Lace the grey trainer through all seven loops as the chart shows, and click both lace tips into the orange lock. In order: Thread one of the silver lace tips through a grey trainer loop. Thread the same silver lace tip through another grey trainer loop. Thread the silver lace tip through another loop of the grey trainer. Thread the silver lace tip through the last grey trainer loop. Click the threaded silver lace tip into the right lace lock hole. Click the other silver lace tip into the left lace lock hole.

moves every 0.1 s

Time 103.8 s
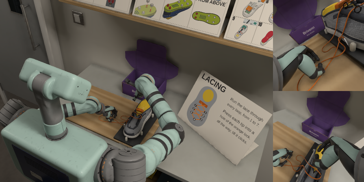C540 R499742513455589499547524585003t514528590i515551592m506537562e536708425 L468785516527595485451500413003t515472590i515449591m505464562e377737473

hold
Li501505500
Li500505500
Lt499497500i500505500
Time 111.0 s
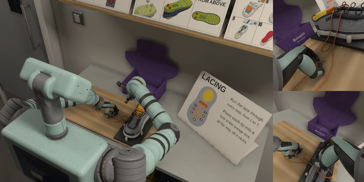C540 R488746512455589498545524586003t514528590i515551592m506537562e532711426 L467785521521594473421500439003t515472590i515449592m505464562e378729481

R494501498
hold
hold
Lt499499500i500503500
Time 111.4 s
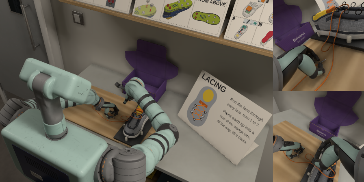C540 R487747512455589498544524586003t514528590i515551592m506537562e531711426 L467785521521594473421500439003t515472590i515449592m505464562e378729481

Lt500497500i501505500
hold
Lt500496500i501505500
Li500505500
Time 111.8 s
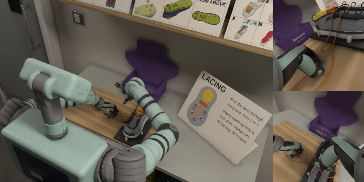C540 R487747512455589498544524586003t514528590i515551592m506537562e531711426 L467785521521594473421500439000t515469590i516455592m505464562e378729481

Lt499497500
Lt500497500i500501500
Lt500499499i500502499
Lt500497498i501503497m500500498
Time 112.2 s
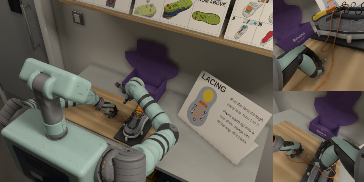C540 R487747512455589498545524586003t514528590i515551592m506537562e531711426 L467785521521594473421500439000t515469590i516456592m505464562e378729481

Lm500500497
Lt500496498i501504498
L500496498i501505498m500500497
L500493498
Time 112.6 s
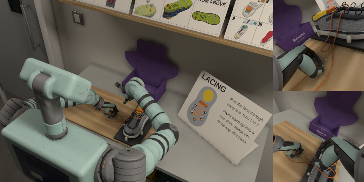C540 R487747512455589498544524586003t514528590i515551592m506537562e531711426 L467784521521594473421500438000t515469590i517457592m506464558e378729481

L500490499i500504498m500500497
R500498498 L500489499t500498499i500502499
L500492498
Lm500499499
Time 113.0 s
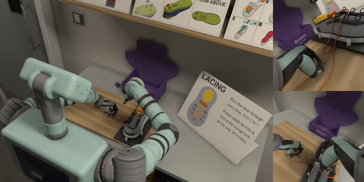C540 R487747512455589498545524586003t514528590i515551592m506537562e531711426 L467781521521594473421500438000t515469590i516457592m506464556e377728482

L500498499
hold
hold
L500493499t500496499i500503498m500500501
L500487499t501495498i501505497m500500499
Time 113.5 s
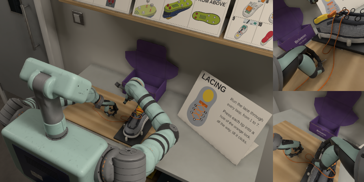C540 R487747512455589498545524586003t514528590i515551592m506537562e531711426 L467781521521594473421500438000t515469590i516457592m506463555e376727482

L500484499
L501483498m500500498
L501482495501498499500
L501481493502495498500m500499498
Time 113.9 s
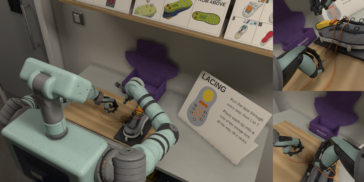C540 R487747512455589498544524586003t514528591i515551592m506537562e531711426 L467774520522594474422501437000t515469590i518457592m506463554e374725484

L501481491503492496500
L501481490503490495500t500494497i499506496
L501483490503490495500t501493496i500507495
L502484491504490495500t502491496i501508495
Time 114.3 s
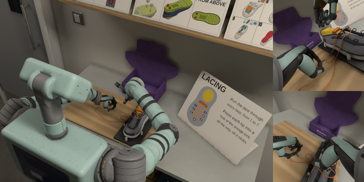C540 R487747512455589498544524586003t514528591i515551592m506537562e531711426 L468766517531593482432508427000t515469590i516457592m506462553e369727481

L502485490504490495500t502490495i502509494
L502486491504489495500t502489494i502510494
L502486491504489495500t502488493i503511493
L501487491504490495500
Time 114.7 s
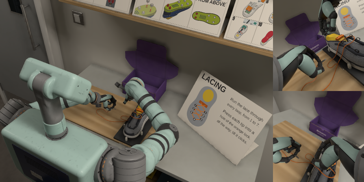C540 R487747512455589498544524586003t514528590i515551592m506537562e531711426 L469760514540591493446518418000t515469591i516457592m506462552e368733475

L501490492504492496500
L501492494503493497500
Lt502490494i502509494
Lt501493496i501506496
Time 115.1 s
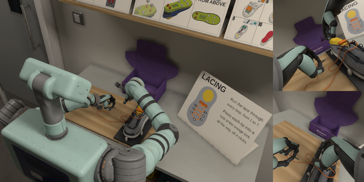C540 R487747512455589498544524586003t514528590i515551592m506537562e531711426 L469757512545589501455524414000t515469591i516457592m506462552e369738470

Lt501494497i501505497
L500498499
hold
hold
hold
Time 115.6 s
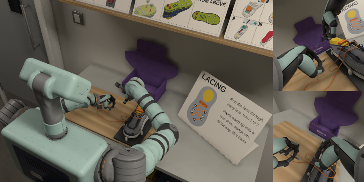C540 R487747512455589498544524586003t514528590i515551592m506537562e531711426 L469757512545589501455524414000t515469591i516457592m506462552e369738470

R504501492501500496500t500502500i500497500 L505501496502501498500
R507504486502501492500t500502499i500497499 L510504494503502496500
R509506481503502490500t500501500i500498500 L513506493503502495500
R511508478504502488500 L515507491504502494500
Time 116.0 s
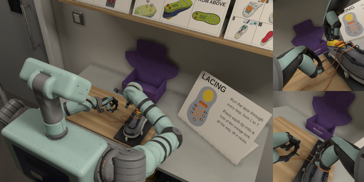C540 R490749506466594503549515586001t514530590i515549591m506537562e535713423 L474759510550586503454530416000t515469591i516457592m506462552e371740468

R511509478504502487500t501502499i501497499m500500499 L515507491504502494500
R511510479503502488500t501500500i500499500m500500501 L515507491504502495500
R509510483503501491500t500501499i500498499m499500500 L515506492503502496500
R506511487502500494500t500501501i500500501m500500501 L514505492502502497500
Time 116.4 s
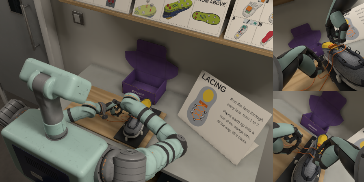C540 R495755498482598509552502585000t515530590i515547591m505537562e539717417 L481763507556583506454537419000t515469591i516457592m506462552e375744463

R504512491t500501500i500499500 L512503492
R501512495t500503499i500497499m500500499 L511501493e510503499
R498512499t499500500i500499500m499500500 L510500493e509502499
R497512501t500502499i500498499m500500499 L509499493e509503498
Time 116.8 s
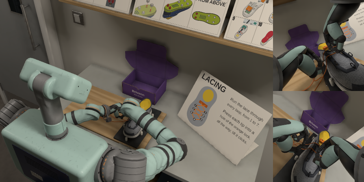C540 R496760497483598509552501586000t515532590i516546591m505537562e539719415 L485764505557582506454538420000t515469591i516457592m506462552e379746462

R498509501t500500501i500501501m500500501 L507499494e507502498
R499505500t500497501i499504501 L504499496
R499501500t500494501i499506501 L502498497
Ri499505500
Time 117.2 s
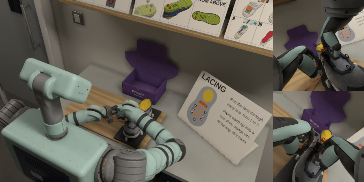C540 R495763497483598509552501585002t515529590i515550592m505537563e538721415 L487764503557582506454538420000t515469591i516457592m506462552e381747461

hold
hold
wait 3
R499499499 L500499499500499499500
L501499499
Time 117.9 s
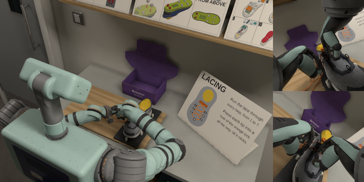C540 R495763498483598509552501586005t515527590i515551592m505537563e538721415 L487764503557582506455538419000t515469591i516457592m506462552e381747460

R499499499
R499500500500501500500i500501500
R498500500 L502498498
L504497497
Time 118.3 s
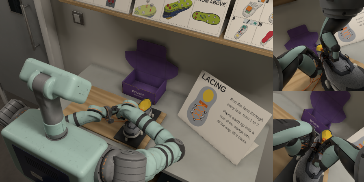C540 R494763498483598509553501585005t515526591i515552591m505537563e537721415 L488764503557582506455538419000t515469591i516457592m506462552e382747460

L506497495
R500499500 L507497494
L506497495
R500499499 L505498496
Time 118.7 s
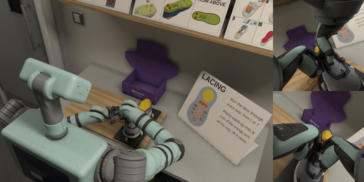C540 R494763498483598509553501585005t515526591i515552591m505537563e537721416 L491763501557582506455538419000t515469591i516457592m506462552e385748459

hold
Lt501493496
Rt500503500i500498501 Lt501492496i501507496
Rt500505500i500496501 Lt502491495i502508495
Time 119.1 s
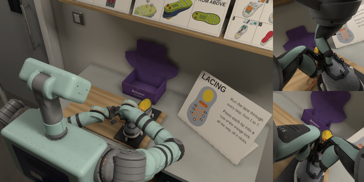C540 R494763498483598509553501585005t515527591i515552591m505537563e537721416 L491763501557582506455538419000t515469591i516457592m506462552e385748459

Ri500495500 Lt502490494i502509494
Rt500504500i501495500 Lt502489493
Rt500503500i501494500 Lt502487493i503511493
L501498498
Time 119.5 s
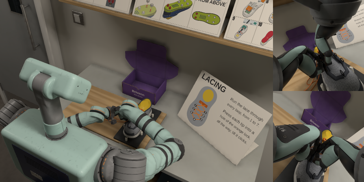C540 R494764498483598509553501585000t515532591i515547592m505537563e537721416 L491763501557582506455538419000t515469591i516457592m506462552e385748459

Rt500503500i500499499
Rt500501499i500497498
Rt501503498i501494497m500500498
Rt501505496i502492496m500500497
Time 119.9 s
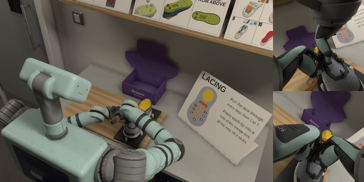C540 R494764498483598509553501585000t515533591i515546592m505537563e537721416 L491763501557582506455538419000t515469591i516457592m506462552e385748459

hold
Rm500500497
hold
Rm500500497 Lt501492495i501507495
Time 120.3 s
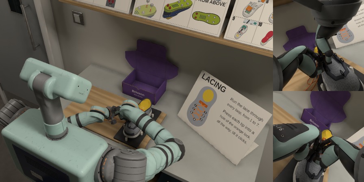C540 R495764498483598509553501585000t515534590i518545592m505537558e537721415 L491763501557582506455538419000t515469591i516457592m506462552e385748459

Lt500498499i500502499
Rm500500497 Lt500501500i499499500
L503499496499500500500t499501500i497498501
Lt500502500i499497501
